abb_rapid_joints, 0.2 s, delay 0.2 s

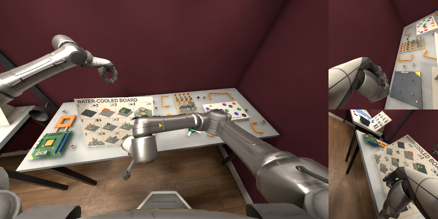R joints 59 13 -69 123 -148 91 -125, 340 146 916, 3 -4 -100, 64 77 -1, 104, tips 9 -10 133, 25 112 135, 7 113 135, -11 113 131. L joints 59 70 -46 104 82 -61 5, 703 308 1103, 7 2 -100, -76 64 -4, 11, tips 16 -37 134, 26 -65 135, 6 -65 135, -11 -47 60. Torso joints 760. Base. Camera 136 1 1458, 68 -1 -73, -1 -100 0
T_ROB_R: MoveAbsJ [58.9,12.9,-68.9,122.5,-148.0,91.2,-125.4], vmax, fine, tool0;
T_ROB_R: g_MoveTo 103.7;
T_ROB_R: Set_thumb [8.8,-10.0,133.1];
T_ROB_R: Set_index [24.9,112.3,134.9];
T_ROB_R: Set_middle [6.5,112.7,135.3];
T_ROB_R: Set_ring [-11.4,113.1,131.3];
T_ROB_L: MoveAbsJ [59.5,69.9,-46.0,104.2,81.7,-61.1,5.3], vmax, fine, tool0;
T_ROB_L: g_MoveTo 11.1;
T_ROB_L: Set_thumb [16.4,-37.4,134.3];
T_ROB_L: Set_index [25.6,-64.9,135.3];
T_ROB_L: Set_middle [6.5,-64.6,135.4];
T_ROB_L: Set_ring [-11.1,-47.1,60.0];
Set_torso [760.1];
Set_base [0.0,0.0,0.0];

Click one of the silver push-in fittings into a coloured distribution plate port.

T_ROB_R: MoveAbsJ [58.9,13.0,-68.9,122.6,-148.0,91.1,-125.3], vmax, fine, tool0;
T_ROB_L: MoveAbsJ [56.4,66.7,-47.8,103.6,77.4,-57.6,4.4], vmax, fine, tool0;
T_ROB_L: g_MoveTo 0.0;
T_ROB_L: Set_thumb [17.4,-48.9,130.8];
T_ROB_L: Set_index [24.6,-59.9,133.3];
T_ROB_L: Set_middle [6.5,-59.1,132.9];
T_ROB_L: Set_ring [-10.9,-46.6,60.4];
